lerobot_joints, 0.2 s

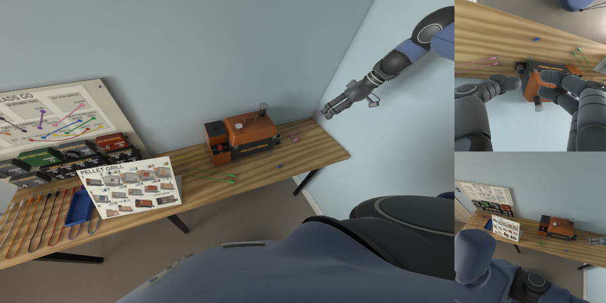R joints 42 96 -35 113 -77 17 8, 569 -631 386, 21 27 -94, -27 94 21, 28, tips 0 -26 159, 15 24 160, -15 24 160. Torso joints 867. Base. Head -14 52. Camera 126 -30 846, 60 -15 -79, -25 -97 -1
{"j1.pos": 41.6, "j2.pos": 96.0, "j3.pos": -34.9, "j4.pos": 112.6, "j5.pos": -77.2, "j6.pos": 16.8, "j7.pos": 7.7, "grip.pos": 18, "thumb_x.pos": 0.0, "thumb_y.pos": -25.9, "thumb_z.pos": 158.7, "index_x.pos": 15.2, "index_y.pos": 24.4, "index_z.pos": 160.3, "middle_x.pos": -15.2, "middle_y.pos": 24.4, "middle_z.pos": 160.3, "t1.pos": 866.9, "forward.pos": 0.0, "left.pos": 0.0, "turn_left.pos": 0.0, "pan.pos": -14.4, "tilt.pos": 51.6}

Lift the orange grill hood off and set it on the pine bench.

{"j1.pos": 44.3, "j2.pos": 91.9, "j3.pos": -37.2, "j4.pos": 112.7, "j5.pos": -77.1, "j6.pos": 13.6, "j7.pos": 6.3, "grip.pos": 18, "thumb_x.pos": 0.0, "thumb_y.pos": -25.7, "thumb_z.pos": 158.7, "index_x.pos": 15.2, "index_y.pos": 24.7, "index_z.pos": 159.9, "middle_x.pos": -15.2, "middle_y.pos": 24.7, "middle_z.pos": 159.9, "t1.pos": 866.1, "forward.pos": -0.1, "left.pos": 0.0, "turn_left.pos": 0.0, "pan.pos": -14.4, "tilt.pos": 51.6}
